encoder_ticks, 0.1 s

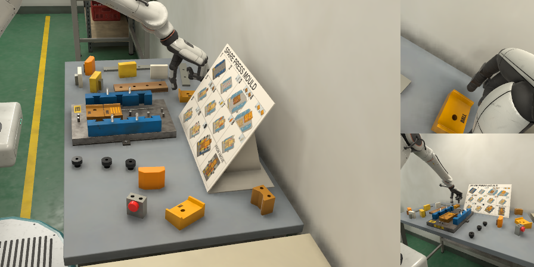R joints -14 31 87 -34 32 31, 779 155 59, 1 0 -100, 100 -10 1, 62, tips 21 9 177, 21 124 178, 9 62 105, -14 57 94, -30 55 85. Torso joints 468. Base. Camera 409 -1281 750, 24 82 -52, 97 -25 6
1887,2405,3040,1656,2413,2403,62,21,9,177,21,124,178,9,62,105,-14,57,94,-30,55,85,468,0,0,2048

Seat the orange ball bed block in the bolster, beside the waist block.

1888,2414,3038,1653,2405,2410,63,21,9,177,21,124,178,9,62,105,-14,58,93,-30,55,85,468,0,0,2048
